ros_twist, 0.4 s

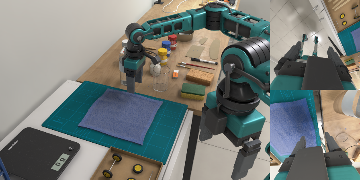R 373 -571 52, 3 3 -100, -70 -71 -5, 69. L 407 -44 240, 0 0 -100, 0 -100 0, 94. Camera 701 217 654, -31 -74 -59, -92 39 0

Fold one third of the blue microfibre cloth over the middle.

right_twist: {linear: {x: 0.000, y: 0.001, z: -0.038}, angular: {x: 0.00, y: 0.00, z: 0.00}}
right_gripper: {position: 0.025}
left_twist: {linear: {x: 0.000, y: 0.000, z: 0.000}, angular: {x: 0.00, y: 0.00, z: 0.00}}
left_gripper: {position: 0.094}
